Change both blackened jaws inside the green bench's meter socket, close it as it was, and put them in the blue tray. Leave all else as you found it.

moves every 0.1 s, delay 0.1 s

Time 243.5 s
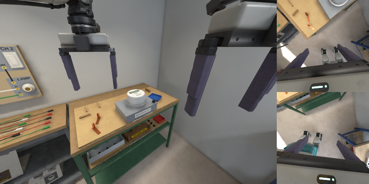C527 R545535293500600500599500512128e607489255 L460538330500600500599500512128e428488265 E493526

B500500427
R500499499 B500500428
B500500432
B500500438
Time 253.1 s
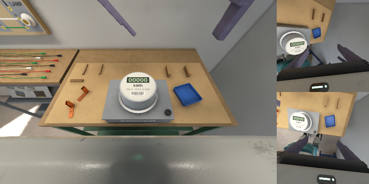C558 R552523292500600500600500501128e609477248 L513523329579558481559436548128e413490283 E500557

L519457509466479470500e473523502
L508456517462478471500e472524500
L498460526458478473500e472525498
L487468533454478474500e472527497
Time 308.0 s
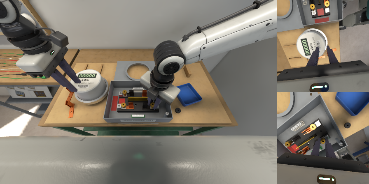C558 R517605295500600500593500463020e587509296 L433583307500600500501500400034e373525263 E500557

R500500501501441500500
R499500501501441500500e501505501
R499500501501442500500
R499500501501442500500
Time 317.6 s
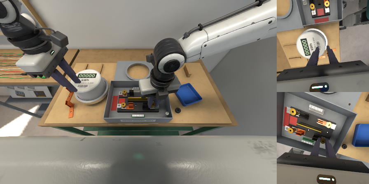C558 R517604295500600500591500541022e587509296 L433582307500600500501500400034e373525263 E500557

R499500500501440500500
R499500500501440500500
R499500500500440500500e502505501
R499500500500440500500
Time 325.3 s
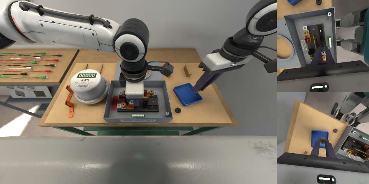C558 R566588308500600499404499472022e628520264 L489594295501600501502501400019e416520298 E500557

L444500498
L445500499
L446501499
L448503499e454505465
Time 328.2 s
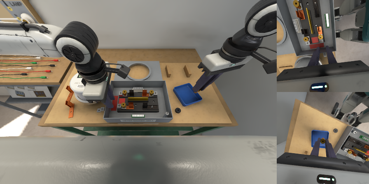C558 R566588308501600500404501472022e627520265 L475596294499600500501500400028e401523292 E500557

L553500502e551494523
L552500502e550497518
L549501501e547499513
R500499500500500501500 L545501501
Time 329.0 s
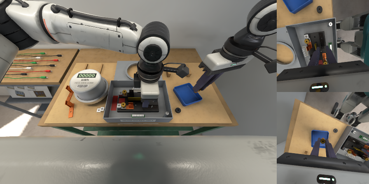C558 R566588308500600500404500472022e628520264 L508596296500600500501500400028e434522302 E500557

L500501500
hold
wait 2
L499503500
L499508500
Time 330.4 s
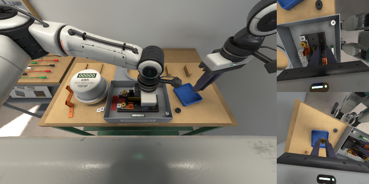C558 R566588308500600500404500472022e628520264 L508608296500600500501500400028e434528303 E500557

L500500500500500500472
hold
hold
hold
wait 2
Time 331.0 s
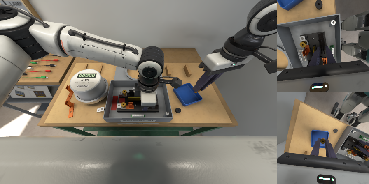C558 R566588308500600500404500472022e628520264 L508608296500600500501500400012e434528303 E500557

hold
hold
L500495500
L500489500
L500481500
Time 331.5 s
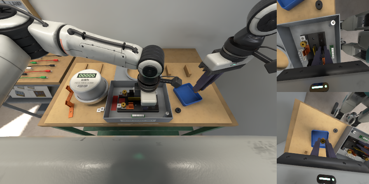C558 R566588308500600500404500472022e628520264 L508606296500600500501500400012e434527303 E500557

L499474500e497484498
L495471500e493481497
L489472499
L475478498
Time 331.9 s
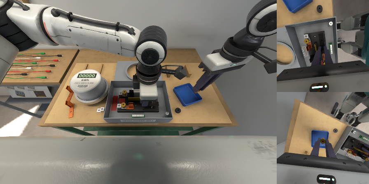C558 R566588308500600500404500472022e628521264 L504593295500600500501500400012e431521302 E500557

L462483498
L453486498
L449487497
L448488496e448497478
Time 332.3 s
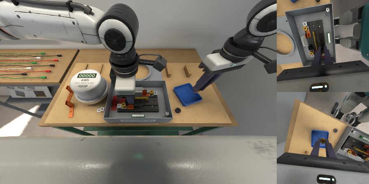C558 R566588308500600500404500472022e628521264 L484587294501600500501500400012e411519296 E500557

L448489497e449497473
L448489497e451500469
L447489497e452503464
L447492497e454506460
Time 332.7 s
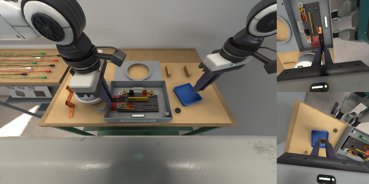C558 R566588308500600500404500472022e628521264 L464583292501600500501500400012e389519282 E500557

L447495497e458510457
L446497497e460513452
L446499497e466513450
L448502497e473513451
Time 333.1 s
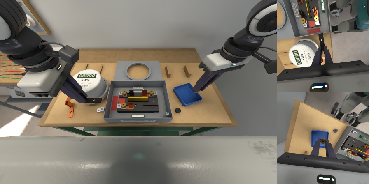C558 R566588308500600500404500472022e628521264 L438582291501600500501500400012e372524261 E500557

L453506498
L466515499
L479526499
L490535500
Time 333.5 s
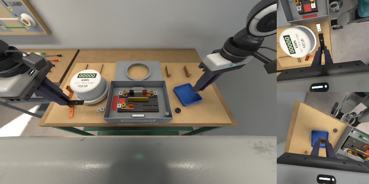C558 R566588308500600500404500472022e628521264 L425588290500600500501500400012e365530245 E500557

L497540500
L500541500
L501539500
L501534500
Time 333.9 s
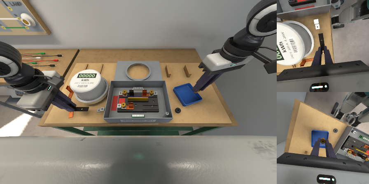C558 R566588308500600500404500472022e628521264 L424608290500600500501500400012e365534244 E500557

L500526500
L500516500
L500508500500499500516
L500503500
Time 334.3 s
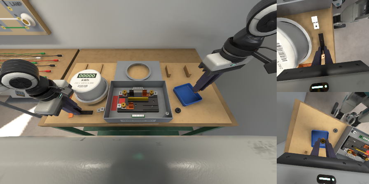C558 R566588308500600500404500472022e628521264 L424614290500600500502500400012e365536245 E500557

hold
hold
hold
hold
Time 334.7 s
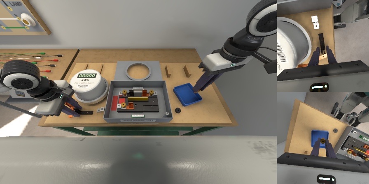C558 R566588308500600500404500472022e628521264 L424614290500600500502500400028e365536245 E500557

L500500500
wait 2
L500495500
L500488500
L500479500500501500500
L499474501500504500500
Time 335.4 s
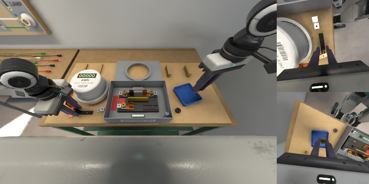C558 R566588308500600500404500472022e628521264 L424609290500600500502500400028e365535244 E500557

L495476503500512500500
L492482505500521500500
L488490508500533500500
L484497511500542500500
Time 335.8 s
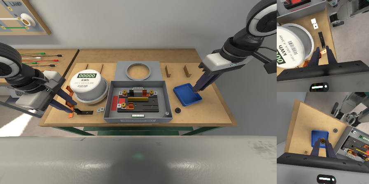C558 R566588308500600500404500472022e628521264 L422602291500600500478500402028e364534242 E500557

L483500512499545500500e500498495
L483500512500546500500e500498497
L484501511500545500500e500499496
L485502510500540500500e500501497
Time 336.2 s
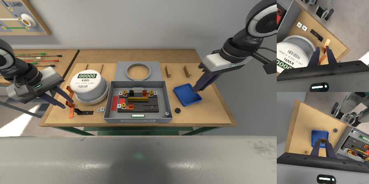C558 R566589308500600500404500472022e628521264 L414602296500600500422500437028e364534241 E500557

L489502507501529500500e500501498
L494502504501518500500e500500498
L497502502500509501500
hold
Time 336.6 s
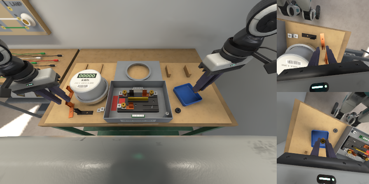C558 R566589308500600500404500472022e628521264 L410603299500600500404500472028e364534240 E500557

L500501500500500500500
hold
hold
hold
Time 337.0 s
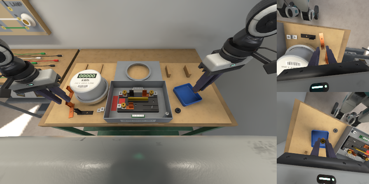C558 R566589308500600500404500472022e628521264 L410603299500600500404500472028e364534240 E500557

L500504500
L500508500
L500515500
L500520501
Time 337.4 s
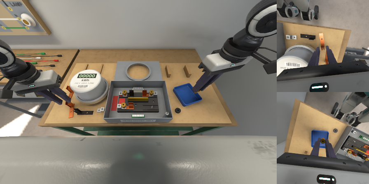C558 R566589308500600500404500472022e628521264 L410606299500600499404500472028e364535240 E500557

L500521501
L500518500
L500512500
L500506501
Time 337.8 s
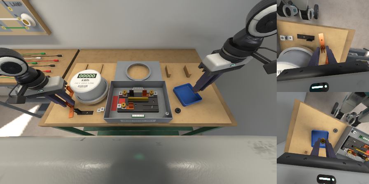C558 R566589308500600500404500472022e628521264 L410614299500600499404500472028e364536241 E500557

hold
hold
L500500500501499500472
hold
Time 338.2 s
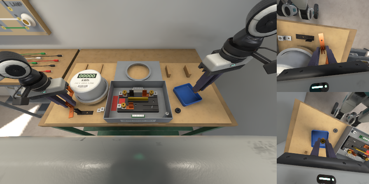C558 R566589308500600500404500472022e628521264 L410615299500600500404500472028e364536241 E500557

L500500499500500500500
hold
hold
hold
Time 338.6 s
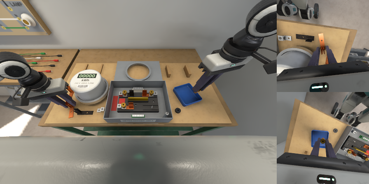C558 R566589308500600500404500472022e628521264 L410615299500600500404500471012e364536241 E500557

hold
hold
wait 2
L500494500
L500487500
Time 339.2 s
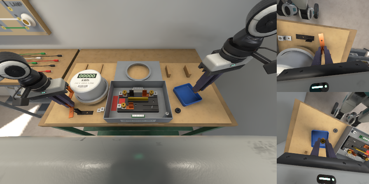C558 R566589308500600500404500472022e628521264 L410614299500600500404500471012e364536241 E500557

L500478500
L500470500
L500465500
L500463500
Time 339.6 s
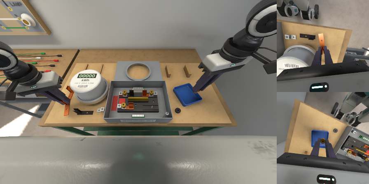C558 R566589308500600500404500472022e628521264 L410600299500600500404500471012e364534240 E500557

L500463500
L502465500
L508469500499497500500
L517475499500493500500e505490515
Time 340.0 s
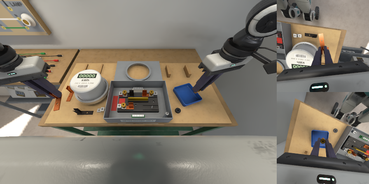C558 R566589308500600500404500472022e628521264 L413585299500600500405500468012e364532242 E500557

L532485499500488500500e507487523
L544493498500484500500
L552498497499481500500
L555499497500479499500
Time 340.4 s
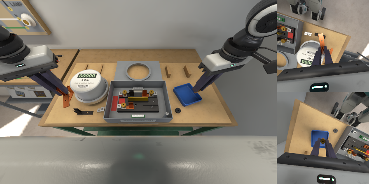C558 R566589308500600500404500472022e628521264 L429582299499600500414499449012e369527256 E500557

L556500497500479499500
L555500497500479499500e530485543
L555500498500479499500e535484542
L555501498500479499500e539486540
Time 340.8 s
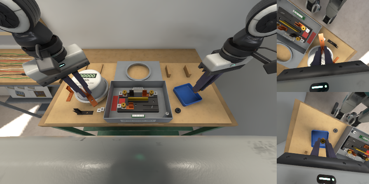C558 R566588308500600500404500472022e628521264 L453582298499600500434500425012e382520275 E500557

L555505497500479499500e543489538
L554508498500479499500e545491534
L553511498500479499500e547494530
L552512498500479499500e549497526
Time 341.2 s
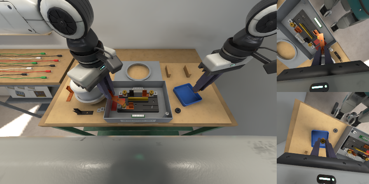C558 R566589308500600500404500472022e628521264 L477586297499600500460500408012e402516291 E500557

L553513498500479499500e550498522
L552514498501479499500
L548515498501481499500
L543517498500483499500
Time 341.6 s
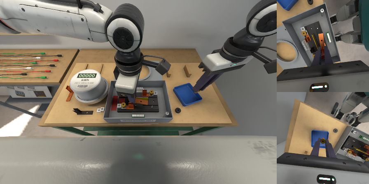C558 R566588308500600500404500472022e628521264 L501592296499600500492500400012e425516300 E500557

L529521499500488499500
L516522500500493499500
L506517500
L502510501
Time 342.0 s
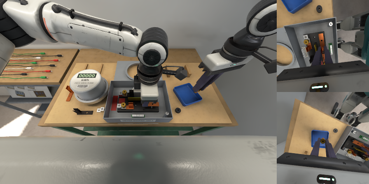C558 R566588308500600500404500472022e628521264 L508600296500600500502500400012e434520302 E500557

L500504501
L500502500
hold
hold
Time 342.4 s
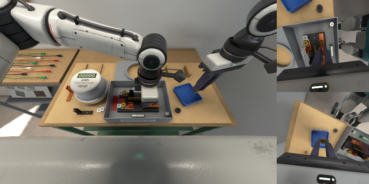C558 R566588308500600500404500472022e628521264 L508602296500600500501500400012e434521302 E500557

hold
L500501500
L500503500501499500500
L500506500
L500508499500499500500
L500506500
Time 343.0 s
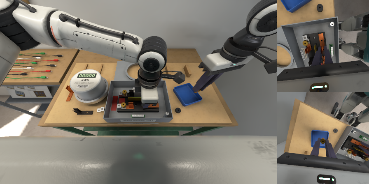C558 R566588308500600500404500472022e628521264 L508604296500600500502500400012e434522302 E500557

L500504500
hold
hold
hold
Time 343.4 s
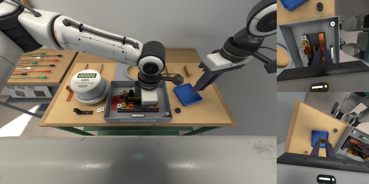C558 R566588308500600500404500472022e628521264 L508605295500600500503500400012e435523302 E500557

L500501500e500498500
L500503500e501499500
L500506500e502501500
L500508500
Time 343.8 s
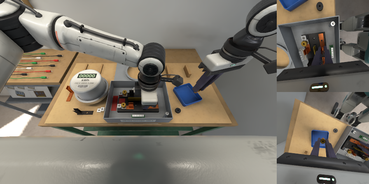C558 R566588308500600500404500472022e628520264 L508607295500600500503500400012e435523302 E500557

L500506500
L500504500500500500516
L500502500
hold
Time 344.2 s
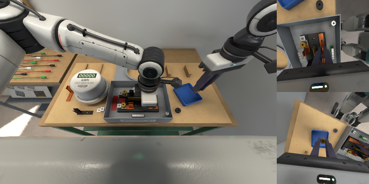C558 R566588308500600500404500472022e628521264 L508609296500600500503500400012e435524303 E500557

hold
hold
hold
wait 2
L500495500
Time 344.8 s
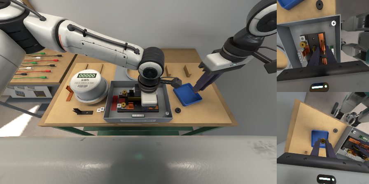C558 R566588308500600500404500472022e628521264 L508609295500600500503500400028e435524303 E500557

L500488500
L499479500
L496473500500500500506
L486475500
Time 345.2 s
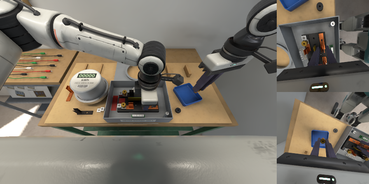C558 R566588308500600500404500472022e628521264 L507600296500600501503501400028e433520302 E500557

L474482499
L460491499e460492491
L451497498
L447500498
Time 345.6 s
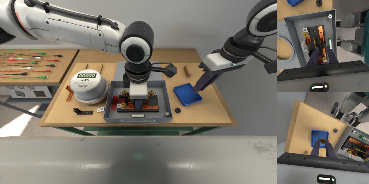C558 R566588308500600500404500472022e628521264 L491595295500600501503501400034e417517298 E500557

L446500499
L446500498499501501500
L447501498e449503469
L450504498
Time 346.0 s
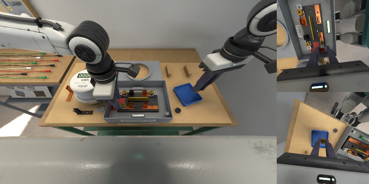C558 R566588308500600500404500472022e628520264 L471595294501600500502500400034e393519286 E500557

L457508499
L470517499
L483524500
L493522500
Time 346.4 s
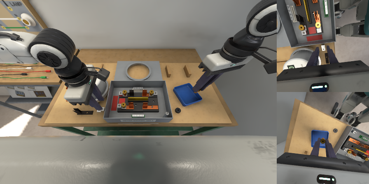C558 R566588308500600500404500472022e628521264 L455601293500600500502500400034e382525276 E500557

L498517500
L500510500
hold
hold
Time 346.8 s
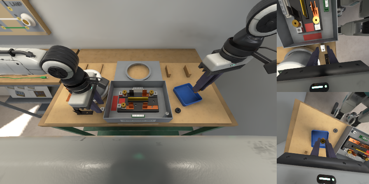C558 R566588308500600500404500472022e628521264 L454607293500600500502500400034e382527276 E500557

hold
L500505500501501500500
L500510500
L499516500
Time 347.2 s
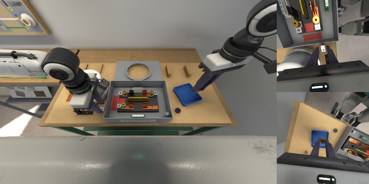C558 R566588308500600500404500472022e628521264 L454610293500600501501501400034e382528277 E500557

L499519500
L500515500e501504502
L500509500
hold
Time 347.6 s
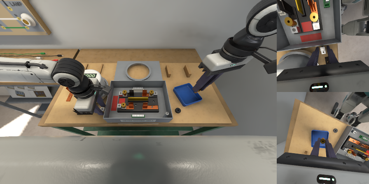C558 R566588308500600500404500472022e628521264 L454616293500600501501501400034e382531277 E500557

L500501500
L500500500500500500466
hold
hold
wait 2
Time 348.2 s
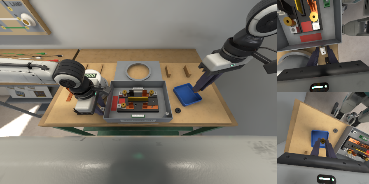C558 R566588308500600500404500472022e628521264 L454616293500600501501501400019e382531277 E500557

hold
hold
hold
L500494500
L500487500
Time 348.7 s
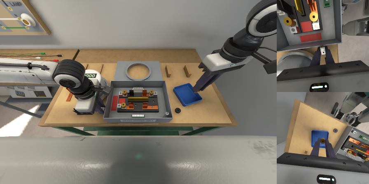C558 R566588308500600500404500472022e628521264 L454615293500600501501501400019e382530277 E500557

L500477500
L500469500
L502465500
L505467500
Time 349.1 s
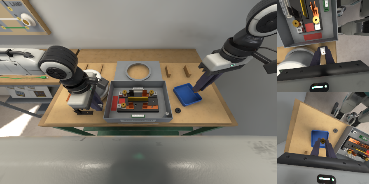C558 R566588308500600500404500472022e628521264 L454603293500600501501501400019e381525276 E500557

L517475501e515483512
L530483501e527484523
L543492501e539488532
R500500500 L551498502e546491534
